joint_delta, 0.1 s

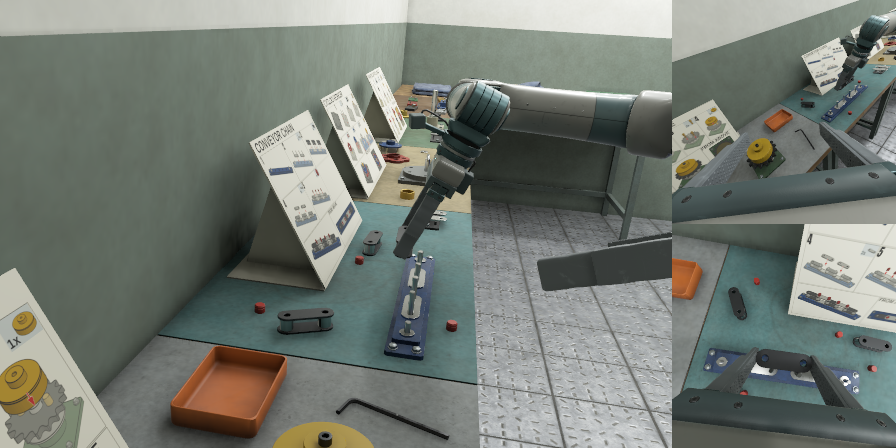R joints 89 29 -84 124 -111 96 91, 570 -79 119, 40 1 -92, 2 -100 0, 92. L joints 75 127 -65 138 135 -32 139, 384 433 305, 77 -46 -44, -56 -82 -12, 128. Torso joints 664. Base. Camera 512 939 488, 17 -93 -32, -98 -19 6

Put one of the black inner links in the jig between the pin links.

R494510483543494504546490 L497499512497503495506500 T494 B500500500
